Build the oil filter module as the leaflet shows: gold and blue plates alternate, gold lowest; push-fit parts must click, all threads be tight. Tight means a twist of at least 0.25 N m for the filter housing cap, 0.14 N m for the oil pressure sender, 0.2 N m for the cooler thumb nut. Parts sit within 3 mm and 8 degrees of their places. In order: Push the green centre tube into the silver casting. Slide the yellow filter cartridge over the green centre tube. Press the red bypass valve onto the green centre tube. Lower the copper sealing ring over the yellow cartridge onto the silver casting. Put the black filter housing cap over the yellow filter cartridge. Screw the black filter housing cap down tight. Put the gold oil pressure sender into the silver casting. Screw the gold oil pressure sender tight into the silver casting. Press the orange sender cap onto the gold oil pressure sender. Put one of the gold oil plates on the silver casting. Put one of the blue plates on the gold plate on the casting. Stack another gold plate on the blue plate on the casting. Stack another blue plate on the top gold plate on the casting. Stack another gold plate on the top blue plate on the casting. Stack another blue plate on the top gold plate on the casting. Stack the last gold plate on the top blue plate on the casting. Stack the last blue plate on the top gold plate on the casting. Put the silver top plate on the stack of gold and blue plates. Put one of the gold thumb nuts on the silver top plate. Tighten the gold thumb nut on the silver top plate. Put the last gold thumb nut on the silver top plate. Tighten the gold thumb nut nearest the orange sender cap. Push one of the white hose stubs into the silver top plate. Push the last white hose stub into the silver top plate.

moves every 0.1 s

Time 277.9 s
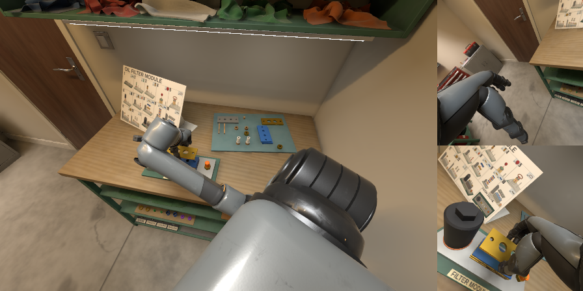C548 R465624357500600500518500598048t516511624i526575625m506576624r486543557e527622294 L365592263501600500574499433096t517513622i529394623m506393625r482393621e404595176 E452548

R500500502
hold
R501501500
hold
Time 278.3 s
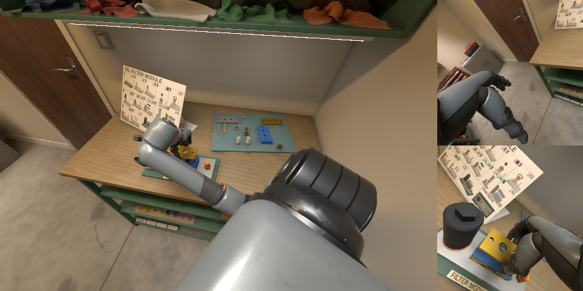C548 R465624357500600500518500598048t517511624i526575625m506576624r486543557e527622294 L365592263501600500574499433096t517513622i529394623m506393625r482393621e404595176 E452548

R500501500
hold
hold
hold
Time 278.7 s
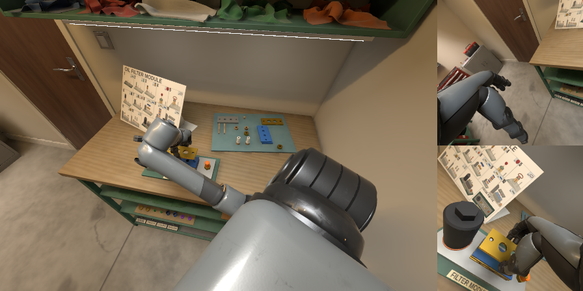C548 R465624357500600500518500598048t517511624i526575625m506576624r486543557e527622294 L365592263501600500574499433096t517513622i529394623m506393625r482393621e404595176 E452548

R501507500
R501515500
R500523500e513501497
R500526500e519500503
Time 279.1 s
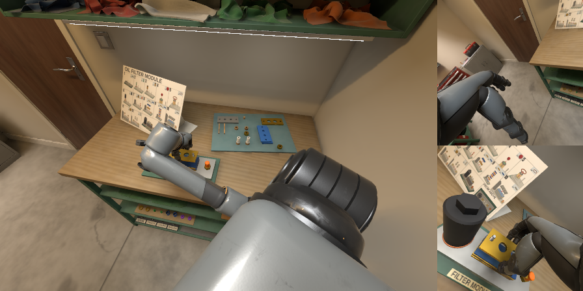C548 R465631357500600500518500598048t517511624i526575625m506576624r486543557e530622293 L365592263501600500574499433096t517513622i529394623m506393625r482393621e404595176 E452548

R500521500e516500504
R501512500
R500505500
hold
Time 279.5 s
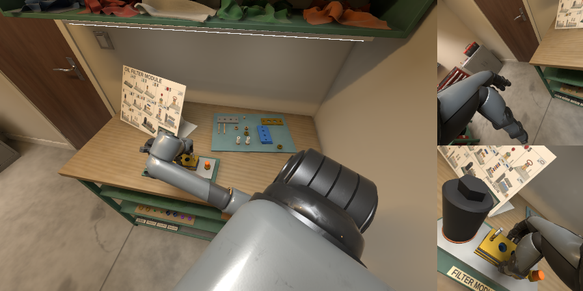C548 R465637357500600500518500598048t517511624i526575625m506576624r486543557e534622293 L365592263501600500574499433096t517513622i529394623m506393625r482393621e404595175 E452548

hold
hold
Rt501513499i499492499m500495499
Rt499500500i500499500m500499500
Rt500499500i500501500m500501500
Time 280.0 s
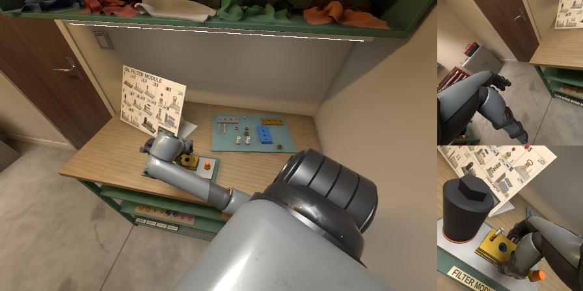C548 R465637357500600500518500598050t516509624i526576625m506576624r486543557e534622293 L365592263501600500574499433096t517513622i529394623m506393625r482393621e404595175 E452548

Rt500499500i500502500m500502500
Rt500499500i500502500m500502500
Rt500498500i500503500m500503500
Rt501493500i501511500m500510500r500499504
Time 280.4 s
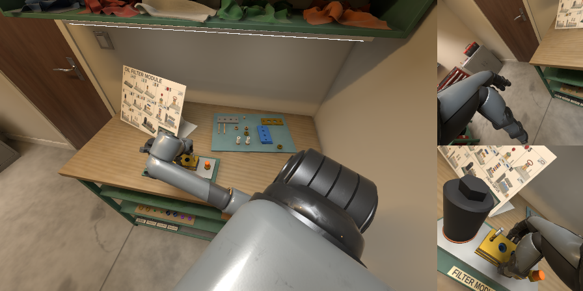C548 R465637357500600500518500598054t516508624i526578625m506578624r486543557e534622293 L365592263501600500574499433096t517513622i529394623m506393625r482393621e404595175 E452548

Rt501489500i501515500m500515500r500499505
Ri501514500m500514500r500499505
Rt500497500r500499505
Rr500499504
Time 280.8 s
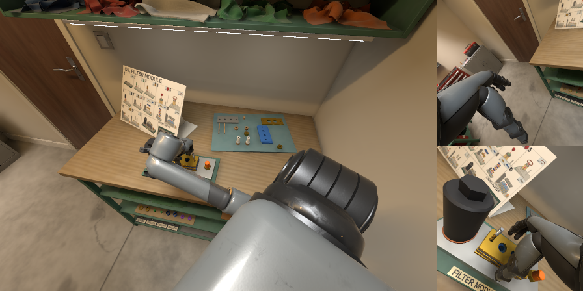C548 R465637357500600500518500598081t517497624i528595625m506594624r487541563e534622293 L365592263501600500574499433096t517513622i529394623m506393625r482393621e404595175 E452548

Rr500499504
R501496500
R501490500
R503480502500503500500
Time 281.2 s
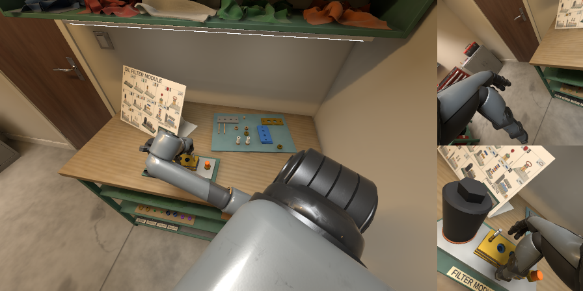C548 R465635357500600500518500598081t517498624i528595625m506595624r487540567e534622294 L365592263501600500574499433096t517513622i529394623m506393625r482393621e404595175 E452548

R506470506500507500500
R515470515500512500500
R527479526500516500500
R536489533499517500500e501495514
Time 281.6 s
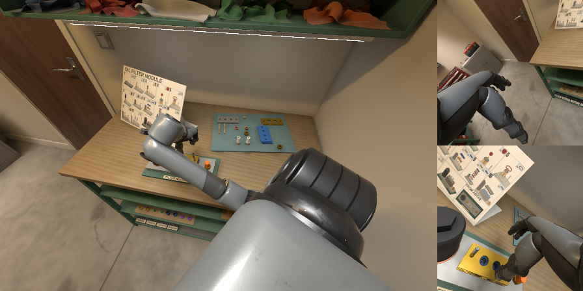C548 R472624364500600500534500594081t517498624i528595625m506595624r487540567e529621298 L365592263501600500574499433096t517513622i529394623m506393625r482393621e405595176 E452548

R541498536500518500500e505496512
R542503536500518500500e501498505
R543506534500518500500e497499503
R543507532501518499500
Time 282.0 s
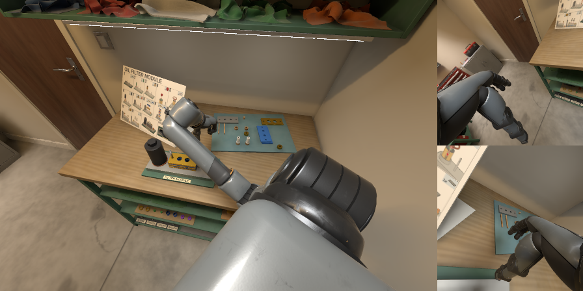C548 R490624379499600499558501582081t517498624i528595625m506595624r487540567e529620301 L365592263501600500574499433096t517513622i529394623m506393625r482393621e404595175 E452548

R545508531501518499500e499498506
R547508529501518499500e496498505
R548508526500518500500
R549508524500519500500
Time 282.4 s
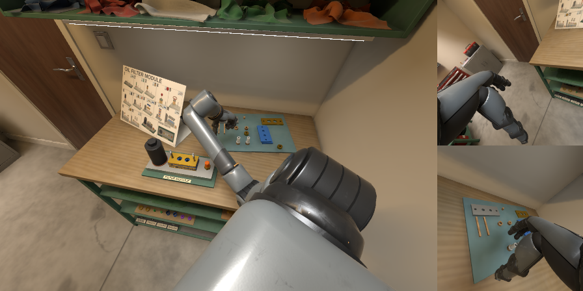C548 R507627390500600500576500566081t517498624i528595625m506595624r487540567e529618304 L365592263501600500574499433096t517513622i529394623m506393625r482393621e404595175 E452548

R549508522501518499500
R551507520501518499500
R552507518500518500500
R552507515500518500500
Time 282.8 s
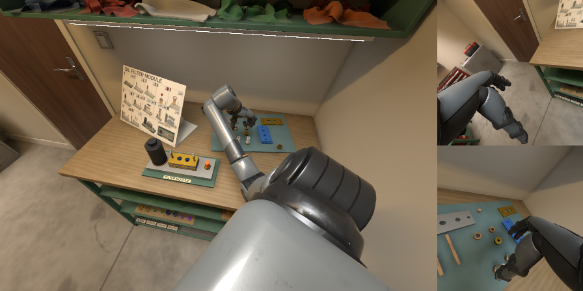C548 R532631400499600499592501539081t517498624i528595625m506595624r487540567e532616310 L365592263501600500574499433096t517513622i529394623m506393625r482393621e404595176 E452548

R552508513501518499500e514492513
R551509512501517499500e515492513
R547510510500516499500e512492513
R537511508500513500500
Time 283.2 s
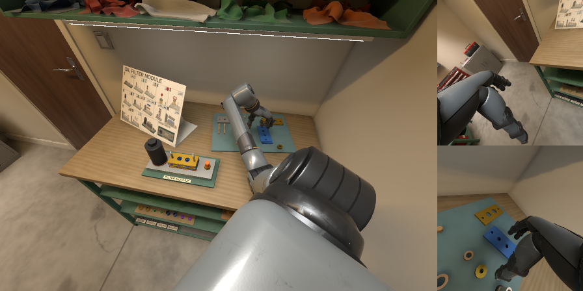C548 R554635405500600500599500514081t517498624i528595625m506595624r487540567e538612316 L365592263501600500574499433096t517513622i529394623m506393625r482393621e404595175 E452548

R525511505501510500500
R514509503501506499500
R506505501500503499500
hold
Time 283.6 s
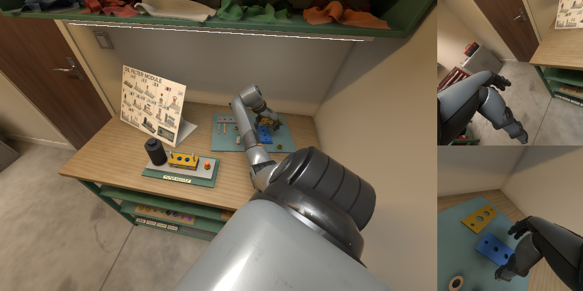C548 R561639407500600500600500504081t517498624i528595625m506595624r487540567e539611318 L365592263501600500574499433096t517513622i529394623m506393625r482393621e404595175 E452548

hold
hold
R501505501t500505500i500496500m500495501
R502510501500501500500
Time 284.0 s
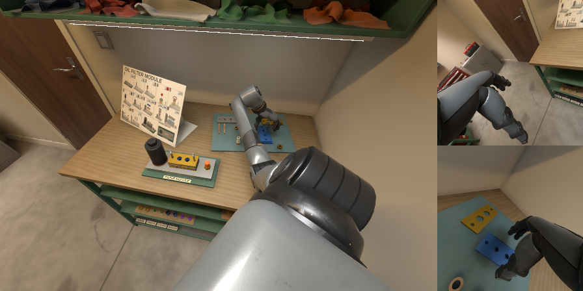C548 R562640407500600500600500503076t517501624i528593625m506593625r487540567e539611318 L365592263501600500574499433096t517513622i529394623m506393625r482393621e404595176 E452548

R502513502i500496500m500495500
R501513502t500504500i500496500m500495500
R501514501t500504500i500496500m500495500
R500513500t500504500i500496500m500495500
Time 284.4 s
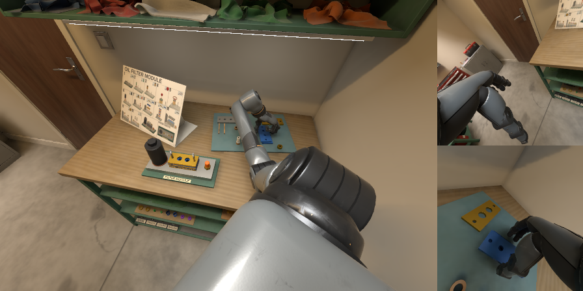C548 R562646408500600500600500503065t517506624i527588625m506586625r487540567e539611318 L365592263501600500574499433096t517513622i529394623m506393625r482393621e404595175 E452548

R500510500t500504500i500496500m500495500
R500506500t500504500i500496500m500495500
R500503500t500504500i500496500m500495500
Rt500504500i500496500m500500499
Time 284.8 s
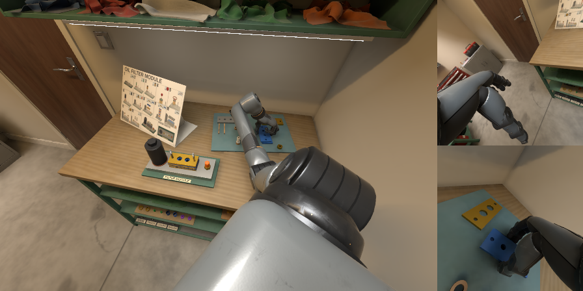C548 R562648408500600500600500503057t517510624i527584625m506582625r487540567e538611318 L365592263501600500574499433096t517513622i529394623m506393625r482393621e404595176 E452548

Rt500504500i500500499m500501500
Rt500502500i500499500m500498500
Rt500504500i500497500m500495500r500500498
R500501500t500505499i500496500r500500497
Ri500496500m500494500
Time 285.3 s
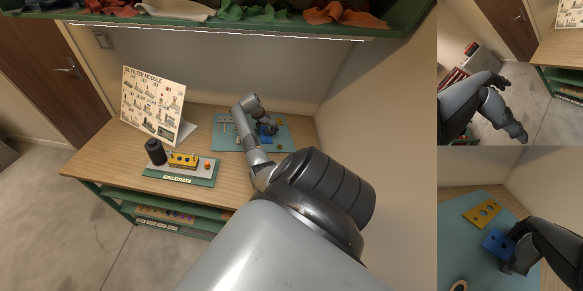C548 R562648408501600500600500503052t517514624i527583625m506582625r487540565e539611318 L365592263501600500574499433096t517513622i529394623m506393625r482393621e404595176 E452548

Rr500500498
Rt500503500m500495499
hold
Rm500496499
Rt500505500i500497500
Rt500506500m500495500r500501499
Rt500507500i500496500
Rt500507499i500495500m500494499r500500498
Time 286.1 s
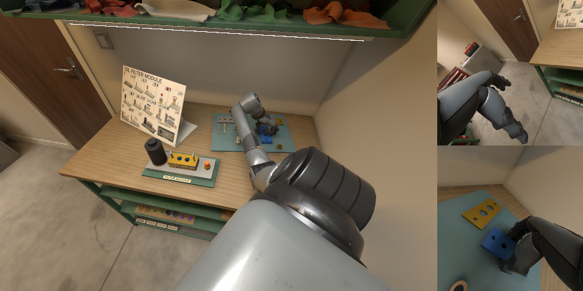C548 R562648408501600500600499503050t517515624i527582625m506581625r487541562e539611318 L365592263501600500574499433096t517513622i529394623m506393625r482393621e404595176 E452548

R499501500t500508499m500493499
Rt500509499i500494500m500492499r500500499
Rt501510499r500501499
Rt501511499i500493500m500491499r500501499
Rt501512498m500491498
Rt501513498i500492499m500490498r500500499
R499500500t501514498
R499495500t501515498i499492499m500490498r500500498
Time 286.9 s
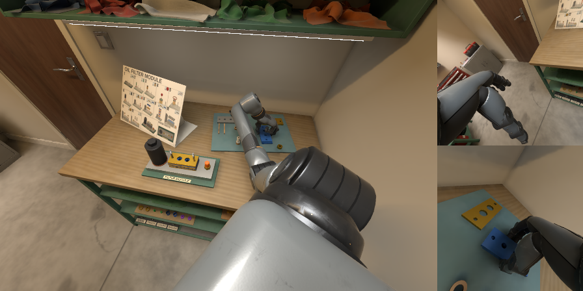C548 R562648408501600500600499503049t517515623i527581625m506581624r487542560e538611318 L365592263501600500574499433096t517513622i529394623m506393625r482393621e404595176 E452548

R497487499500498501500t501517498i499491499m500489498
R488476494500493500500t501521496i499488498m500486497
R478471487500487500500t502522496r500501499
R468473481500484500500t502524496i499488499m500486497 L500500499
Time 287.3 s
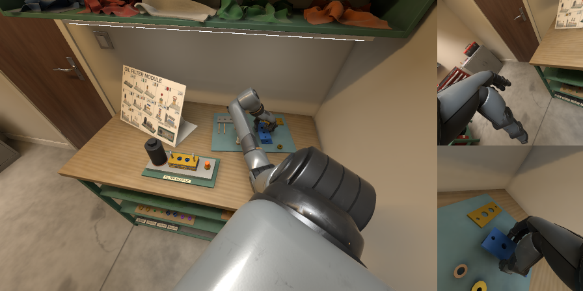C548 R557640405500600500599500513048t517515624i527580624m506579624r487542558e538613314 L365592263501600500574499433096t517513622i529394623m506393625r482393621e404595175 E452548

R459478477500483500500 L500500500
R455484475500482500500e497511477
R454487475500482500500e498510478
R453489475499482500500e495508480
